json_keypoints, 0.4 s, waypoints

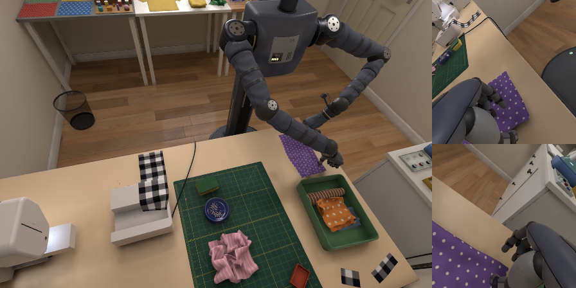R 523 178 789, 0 0 -100, 4 100 0, 25, tips 15 19 124, 15 75 125, 7 43 74, -10 40 66, -21 39 60. L 308 186 791, 1 0 -100, 3 100 0, 25, tips 15 -19 124, 15 -74 126, 6 -44 74, -10 -40 66, -21 -39 60. Base. Camera 874 -573 1677, -54 23 -81, 28 96 8
{"right": {"points": [523.8, 178.0, 909.3, 522.6, 155.3, 789.4, 524.2, 200.2, 789.3], "thumb": [15.3, 19.0, 124.3], "index": [15.2, 74.7, 125.2], "middle": [6.5, 43.3, 73.9], "ring": [-9.9, 40.3, 66.2], "little": [-21.0, 38.8, 59.7]}, "left": {"points": [307.3, 185.2, 911.0, 308.9, 208.2, 791.1, 307.7, 163.3, 790.9], "thumb": [15.0, -19.0, 124.5], "index": [15.2, -74.3, 125.7], "middle": [6.4, -43.6, 74.1], "ring": [-9.8, -39.9, 65.9], "little": [-21.0, -39.4, 59.6]}, "base": [0.0, 0.0, 0.000]}

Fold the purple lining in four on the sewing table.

{"right": {"points": [523.8, 166.5, 939.5, 517.8, 145.1, 819.4, 524.1, 189.7, 819.6], "thumb": [15.3, 18.6, 124.2], "index": [14.7, 74.9, 125.3], "middle": [6.5, 43.3, 74.0], "little": [-20.7, 38.8, 59.7]}, "left": {"points": [313.1, 190.0, 939.0, 309.7, 211.6, 818.9, 313.4, 166.8, 819.1], "thumb": [14.8, -18.9, 124.7], "index": [15.2, -74.4, 125.9], "middle": [6.3, -43.5, 73.4], "ring": [-9.9, -39.8, 65.9], "little": [-21.5, -39.7, 59.2]}}
